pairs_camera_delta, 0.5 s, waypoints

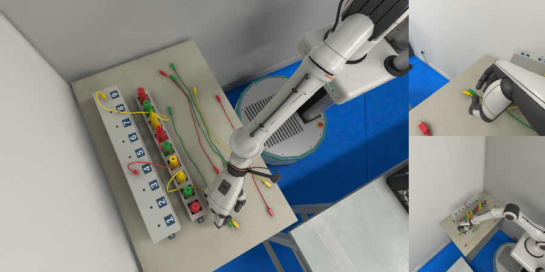R 99 275 811, 22 62 75, -71 63 -31, 8, tips 25 45 155, 25 88 156, 9 62 105, -14 57 94, -30 55 85. Base. Camera 891, 7 -31 -95

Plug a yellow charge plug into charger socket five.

position x=+17 y=+34 z=+8 rotation rx=-7.6 ry=-7.5 rz=+4.0 grip=+1 thumb thumb_x=+0 thumb_y=+0 thumb_z=+0 index index_x=+1 index_y=+0 index_z=+0 middle middle_x=+0 middle_y=+0 middle_z=+0 ring ring_x=+0 ring_y=+0 ring_z=+0 little little_x=+0 little_y=+0 little_z=-1 | base forward=+0 left=+0 turn_left=+0.0
